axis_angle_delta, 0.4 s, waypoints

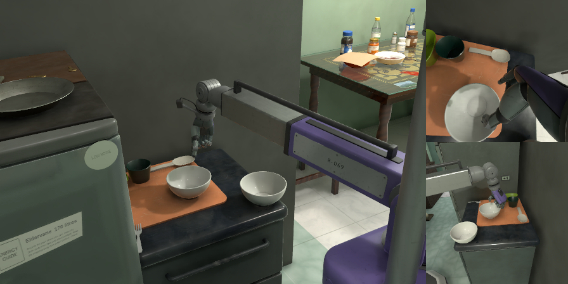R 768 241 129, -37 39 -85, 82 -30 -49, 50, tips 15 0 122, 15 94 121, 6 36 87, -8 32 78, -18 32 71. Camera -456 718 827, 82 -37 -45, -43 -90 -5

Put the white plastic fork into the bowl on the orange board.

position: -3.5 4.8 -0.4; rotation: -0.17 -0.40 0.90 17.3; gripper: 2.6; thumb: 0.1 1.7 -1.5; index: 0.2 -1.8 -1.6; middle: 0.0 0.0 0.0; ring: 0.0 0.0 0.0; little: 0.1 0.0 0.0
